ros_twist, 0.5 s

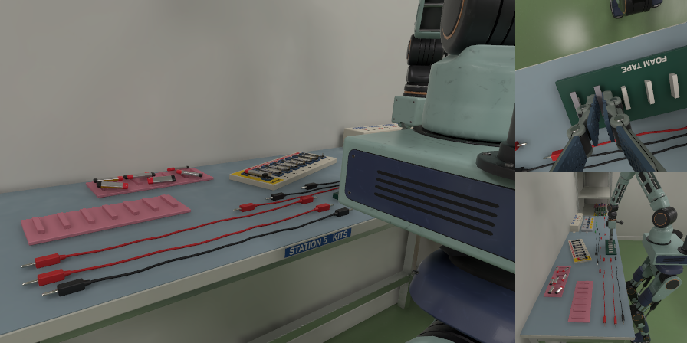R 310 -317 40, 0 0 -100, 1 100 0, 7. Base. Camera -188 500 284, 77 -58 -27, -60 -80 4

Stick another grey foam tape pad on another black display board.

twist: {linear: {x: 0.014, y: 0.002, z: 0.030}, angular: {x: 0.00, y: 0.00, z: 0.02}}
gripper: {position: 0.007}
cmd_vel: {linear: {x: 0.000, y: 0.000}, angular: {z: 0.000}}
